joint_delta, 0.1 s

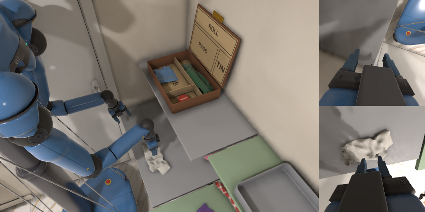R joints -26 5 82 -5 -87 26, 437 -64 112, 5 -7 -100, -1 -100 7, 34. L joints 2 -23 109 0 -71 -87, 344 222 122, 26 0 -97, -96 -9 -26, 71. Torso joints 840. Base. Camera 303 -669 1196, 20 63 -75, 93 -36 -5

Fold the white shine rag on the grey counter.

R557484513525501442500 B500500500
